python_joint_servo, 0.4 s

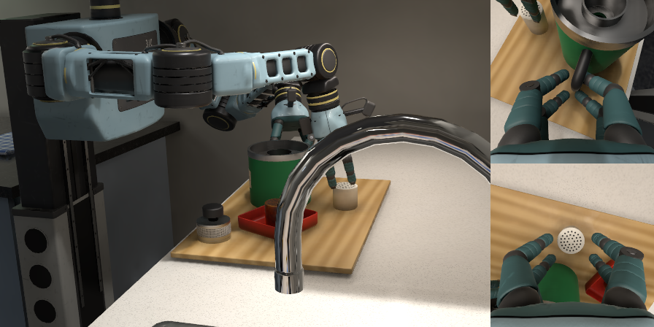R joints 90 17 -92 83 -100 80 -36, 538 -12 85, 21 5 -98, 23 -97 0, 54, tips 18 -35 131, 19 35 131, -19 35 131, -19 -35 131. L joints 12 43 -17 130 -111 81 -114, 412 112 76, 23 -60 -76, -94 -35 0, 8, tips 18 12 131, 19 -12 131, -19 -12 131, -19 12 131. Torso joints 737. Camera 790 -1295 473, -32 91 -27, 95 32 -4
right.servo_j([1.569, 0.299, -1.611, 1.450, -1.740, 1.397, -0.634])
right.gripper.move(0.054)
right.move_thumb(0.018, -0.035, 0.131)
right.move_index(0.019, 0.035, 0.131)
right.move_middle(-0.019, 0.035, 0.131)
right.move_ring(-0.019, -0.035, 0.131)
left.servo_j([0.211, 0.742, -0.294, 2.266, -1.939, 1.420, -1.994])
left.gripper.move(0.008)
left.move_thumb(0.018, 0.012, 0.131)
left.move_index(0.019, -0.012, 0.131)
left.move_middle(-0.019, -0.012, 0.131)
left.move_ring(-0.019, 0.012, 0.131)
torso.move(0.737)

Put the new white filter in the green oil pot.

right.servo_j([1.528, 0.269, -1.639, 1.399, -1.770, 1.357, -0.653])
right.gripper.move(0.039)
right.move_thumb(0.018, -0.027, 0.131)
right.move_index(0.019, 0.028, 0.131)
right.move_middle(-0.019, 0.027, 0.131)
right.move_ring(-0.019, -0.027, 0.131)
left.gripper.move(0.007)
left.move_ring(-0.019, 0.011, 0.131)
